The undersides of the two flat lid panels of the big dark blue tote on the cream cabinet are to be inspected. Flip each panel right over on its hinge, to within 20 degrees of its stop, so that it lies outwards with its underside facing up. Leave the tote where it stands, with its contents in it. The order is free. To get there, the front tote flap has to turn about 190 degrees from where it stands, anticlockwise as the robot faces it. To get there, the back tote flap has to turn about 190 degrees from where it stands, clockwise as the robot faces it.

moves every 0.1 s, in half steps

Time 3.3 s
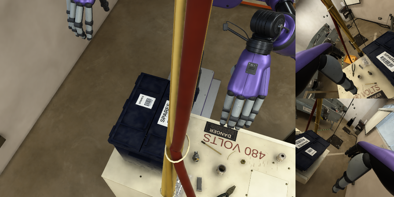C558 R428714491500600500463500407168t526482716i537682718m507683719r478684713l451681680e380704608 L574737388500600500536500593168t526518716i537318718m507317719r478316713l451319680e675737463

R501500504t500501500i500499500m500499500r500499500 L502498505
R508502494499498502500t500509501i500491501m500491500r500491500l500494504
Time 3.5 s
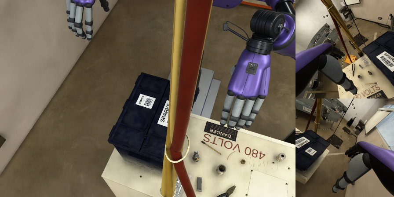C558 R428714491500600500464500407168t526483716i537681719m507682719r478683713l451680680e380704609 L574737389500600500536500593168t526518716i537318718m507317719r478316713l451319680e675737463

R518510479498494506500t500512501i500486501m500488500r500488500l500491505
R531524458497490509500t500515501i500487500m500488500r500488500l500493504
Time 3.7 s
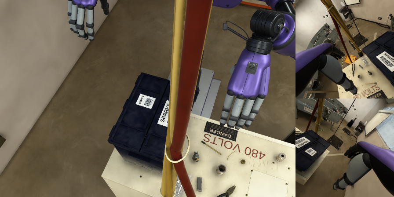C558 R430715488497600499466498406153t526492717i537670720m507673719r478673713l451674684e380704607 L574737389500600500536500593168t526518716i537318718m507317719r478316713l451319680e675737463

R543534443496486511500t500513500i500489500m500488500r500488500l501496502
R549542432495484513500t500513500i500488500m500488500r500488500l501492503
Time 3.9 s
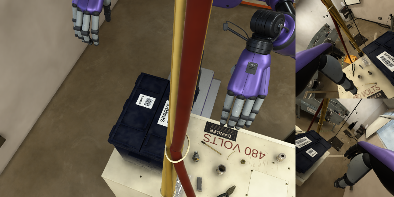C558 R435720481493600498472497404137t526501718i537663719m507666719r478666713l451671685e382705602 L574737389500600500536500593168t526518716i537318718m507317719r478316713l451319680e675737463

R553546425495482515500t500513500i500488500m500488500r500488500l501493503
R556548424492482516500t500513500i500488500m500488500r500488500
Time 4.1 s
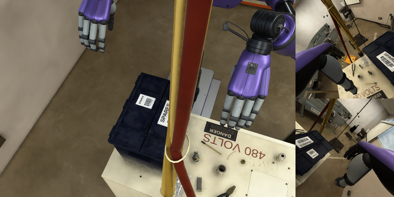C558 R440725472487599497478495403121t526509718i537654719m507658719r478658713l452666687e385706596 L574737389500600500536500593168t526518716i537318718m507317719r478316713l451319680e675737463

R556550424492482516500t500512500i500488500m500488500r500488500l500492503
R555552426490480516500t500510500i500488500m500488500r500488500l500485504
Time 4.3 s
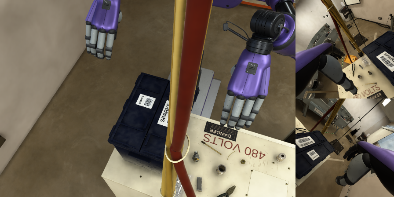C558 R445730464481598495485492401105t526517718i537647719m507650719r478650713l452661689e389707589 L574737389500600500536500593168t526518716i537318718m507317719r478316713l451319680e675737463

R553552425490480516500t500510500i500488500m500488500r500488500l500480503
R552554427489480515500t500509500i500488500m500488500r500488500l500485501
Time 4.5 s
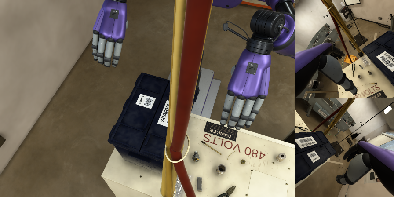C558 R450736455475597492493490401092t526523718i537639719m507642719r478642713l452646692e392709583 L574737389500600500536500593168t526518716i537318718m507317719r478316713l451319680e675737463

R552554427489480515500t500509500i500488500m500488500r500488500l500490500
R552556427489480515500t500509500i500488500m500488500r500488500l500490500
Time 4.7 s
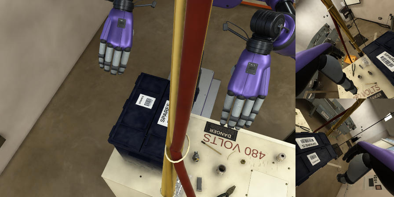C558 R455742447470595489501488401078t526528718i537631719m507634719r478634713l452641691e395711577 L574737389500600500536500593168t526518716i537318718m507317719r478316713l451319680e675737463

R552558427489480515500t500509500i500488500m500488500r500488500l500489500
R550560428489480513500t500509500i500488500m500488500r500488500l500490500
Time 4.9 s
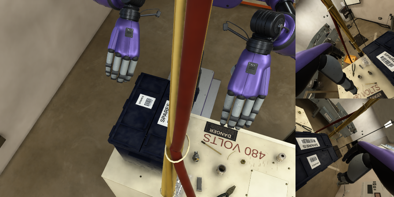C558 R460748438466593485509487401065t526534718i537623720m507626719r478627713l452632691e399713572 L574737389500600500536500593168t526518716i537318718m507317719r478316713l451319680e675737463

R549562430489480513500t500509500i500488500m500488500r500488500l500490500
R549564432489480515500t500510500i500495500m500488500r500488500l500489500
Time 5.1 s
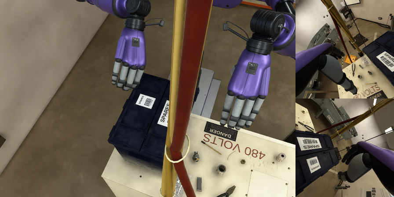C558 R465755430462590481516486402052t526540718i537616720m507619719r478619713l452626691e403715567 L574737389500600500536500593168t526518716i537318718m507317719r478316713l451319680e675737463

R549564432489480515500t500510500i500494500m500495500r500495500l500489500
R549564432489480515500t500510500m500495500r500496500l500495500
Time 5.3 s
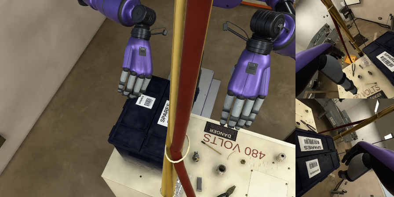C558 R470762422457587477523486404042t526546718i537614720m507614719r478615713l452619691e408718562 L574737389500600500536500593168t526518716i537318718m507317719r478316713l451319680e675737463

R548568434489478513500t500502499i500496499m500498499l500495500
R545570437489478513500t501511497i500492498m500494499
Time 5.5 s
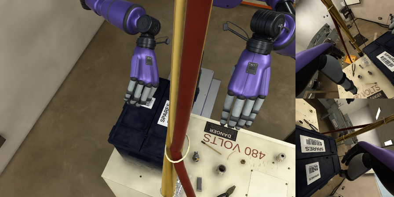C558 R475769414454585473531486406037t527549717i537611719m507612719r478613713l452617691e412721557 L575737389500600500536500593168t526518716i537318718m507317719r478316713l451319680e675737463

R542570438489478513500t500502500i500499500m500499500e539524465
R540568444487480513500t500510498i500496499m500498499e541504466
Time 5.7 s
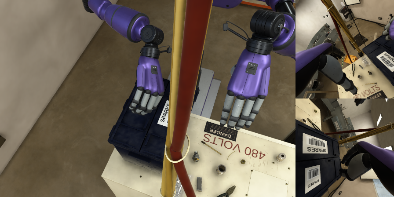C558 R478777407451581468538487409030t527554716i537608719m507610719r478613713l452616691e417722554 L574737389500600500536500593168t526518716i537318718m507317719r478316713l451319680e675737463

R536558451488482511500t499497502i500504501m500502501e538502471
R529550465491484508500t500501500i500499500m500499500e531504477
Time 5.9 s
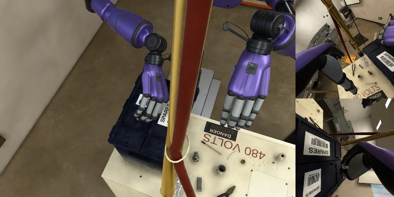C558 R481782403450579465542487410027t527556716i537608718m507610718r478613713l452616691e421720551 L574737388500600500536500593168t526518716i537318718m507317719r478316713l451319680e675737463

R519534475492486506500t501506499i500497500m500498500e525496483
R511520487t500498500i500502500m500501500e517504489
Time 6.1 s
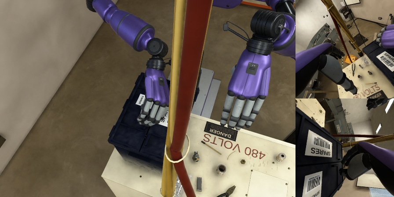C558 R484786399448576461547487412027t527556716i537608719m507610719r478613713l452616691e423718549 L575738388500600500536500593168t526518716i537318718m507317719r478316713l451319680e675737463

R506508496494494498500e512514489
R504504501t499494502i500505501
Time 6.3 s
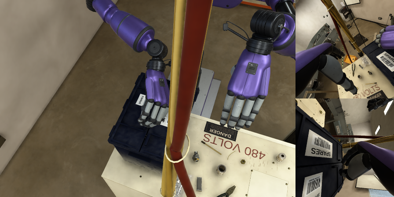C558 R484787398449576459548486414032t526553717i537611719m507612719r478613713l452616691e424717549 L574737389500600500536500593168t526518716i537318718m507317719r478316713l451319680e675737463

R501502503
hold
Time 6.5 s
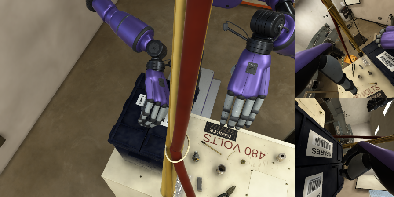C558 R484788398450576458549485414034t526552718i537612719m507612719r478613713l452616691e423718549 L574737389500600500536500593168t526518716i537318718m507317719r478316713l451319680e675737463

hold
hold
hold
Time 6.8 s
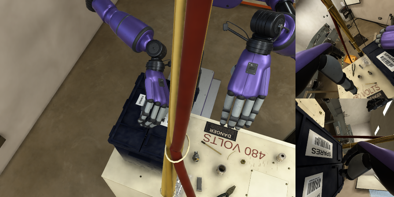C558 R484788398450576458549485414034t526552718i537612720m507612719r478613713l452616691e423718549 L574737389500600500536500593168t526518716i537318718m507317719r478316713l451319680e675737463

R502496505
R504496508
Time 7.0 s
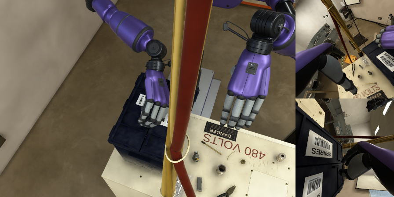C558 R484788398450576458549485414034t526552718i537612720m507612719r478613713l452616691e423718550 L574737389500600500536500593168t526518716i537318718m507317719r478316713l451319680e675737463

hold
R502496505
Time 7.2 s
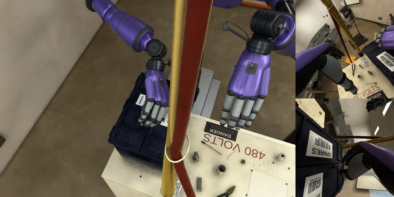C558 R485787398450576458549485414034t526552718i537612720m507612719r478613713l452616691e423718550 L574737389500600500536500593168t526518716i537318718m507317719r478316713l451319680e675737463

hold
hold
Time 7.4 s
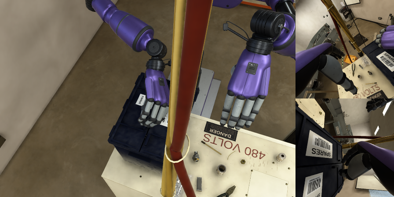C558 R485787398450576458549485414034t526552718i537612720m507612719r478613713l452616691e423718550 L574737389500600500536500593168t526518716i537318718m507317719r478316713l451319680e675737463

R499510502
R500524500
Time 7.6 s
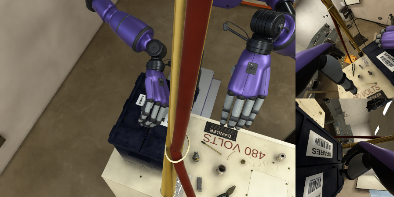C558 R484789398450576458549485414034t526552718i537612720m507612719r478613713l452616691e423718550 L574737389500600500536500593168t526518716i537318718m507317719r478316713l451319680e675737463

R500534500501500503500
R502534501t500505500i500495500m500496500r500496500l500495500
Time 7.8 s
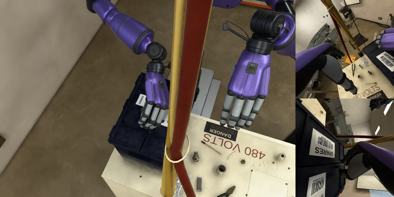C558 R484792397449576459549486414034t526552718i537612720m507612719r478613713l452616691e423720549 L574737389500600500536500593168t526518716i537318718m507317719r478316713l451319680e675737463

R503526503t500506500m500495500r500495500l500494500
R502518505t500506500i500494500m500495500r500495500l500494500
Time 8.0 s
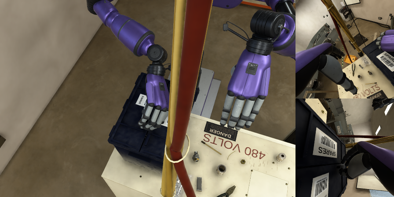C558 R485795397449576459549486414025t526557718i537607720m507608719r478609713l452611691e424722548 L574737388500600500536500593168t526518716i537318718m507317719r478316713l451319680e675737463

R501506504t500505500i500494500m500495500r500495500l500494500
Rt500499500i500494500m500495500r500495500l500494500
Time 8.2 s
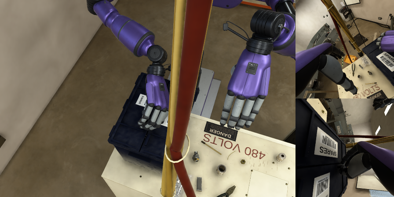C558 R484796398449575459549486414020t526559718i537604720m507605719r478606713l451607692e424722548 L574737389500600500536500593168t526518716i537318718m507317719r478316713l451319680e675737463

R501500504t500499500i500494500m500495500r500495500l500494500
Ri500494500m500495500r500495500l500494500
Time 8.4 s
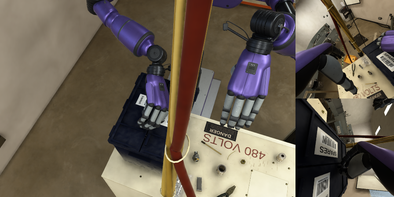C558 R484796398449576458549486414018t526557718i537600720m507602719r478603713l451603692e424722549 L574737389500600500536500593168t526518716i537318718m507317719r478316713l451319680e675737463

Ri500494500m500495500r500495500l500494500
Ri500494500m500495500r500495500l500494500
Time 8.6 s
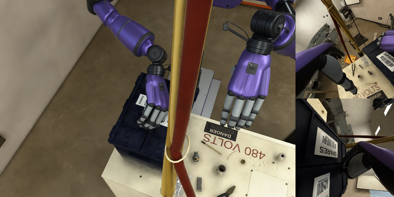C558 R484796397449575458549486414015t526557718i537598720m507599719r478599713l451599692e424722549 L574737389500600500536500593168t526518716i537318718m507317719r478316713l451319680e675737463

Ri500499500m500495500r500495500l501495500
Ri500500499m500495500r500495500
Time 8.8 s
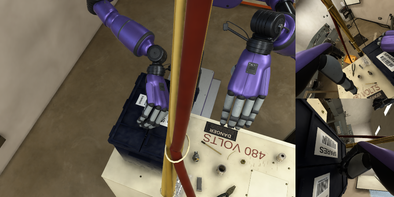C558 R485796397449575458549485414014t526557718i537598721m507596720r478596713l452596692e424722549 L574737389500600500536500593168t526518716i537318718m507317719r478316713l451319680e675737463

Rm500494500r500495500
Rt501507498i500494498m500499499r500494500l500498499
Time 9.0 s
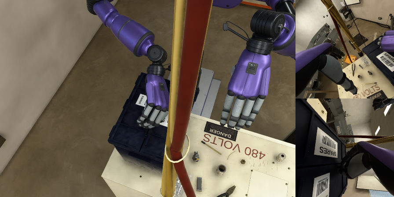C558 R485796397449575458549485414013t526557718i537598720m507593720r478593713l452595692e424722549 L574737389500600500536500593168t526518716i537318718m507317719r478316713l451319680e675737463

Rt501513497i500490498m500499498
Rt502517496i499488497m500500498
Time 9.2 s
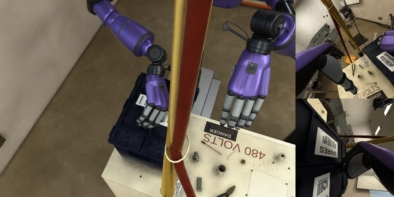C558 R484796398449576458549486414009t526560717i537596720m507593718r478590713l452594691e424722549 L574737389500600500536500593168t526518716i537318718m507317719r478316713l451319680e675737463

Rt502513497i499490497
Rt502514496i499489496
R499500502501500498500t502516496i499488496m500499500
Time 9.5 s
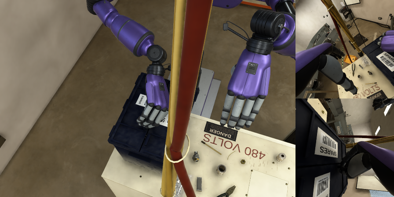C558 R484796398450576458549485414008t525561718i537596720m507593717r478590713l452594691e423722549 L574737389500600500536500593168t526518716i537318718m507317719r478316713l451319680e675737463

R499492504499500496500t503516495
R496484505497500490500t503517495i499486496m500498500r500499500l500498500
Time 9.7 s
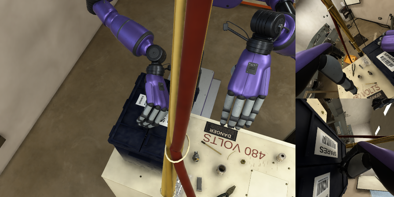C558 R484796398451576458549485414007t526561717i537597720m507592717r478590713l452594691e422723549 L574737389500600500536500593168t526518716i537318718m507317719r478316713l451319680e675737463

R491470508493500483500
R486460510491500476500
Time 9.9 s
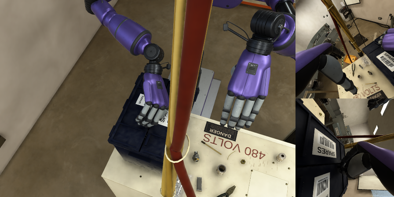C558 R484794398455578456548480415006t526561718i538596721m507591717r478589713l452592691e419723552 L574737388500600500536500593168t526518716i537318718m507317719r478316713l451319680e675737463

R479450512489502471500
R474448514486502466500
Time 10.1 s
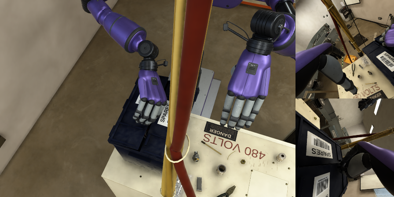C558 R482789399464580453546471416006t526561718i538596721m507591717r478589713l452592691e413725556 L574737389500600500536500593168t526518716i537318718m507317719r478316713l451319680e675737463

R470448515487502464500
R467452516487500464500 L501498504
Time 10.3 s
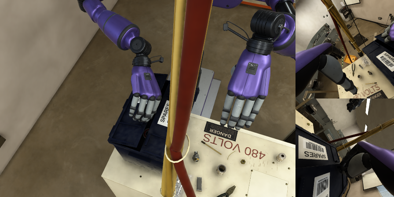C558 R480783400475582448541460418006t526561718i538596721m507591717r478589713l452592691e406729563 L574737389500600500536500593168t526518716i537318718m507317719r478316713l451319680e675737463

R464456517487500464500
R459458520485502463500
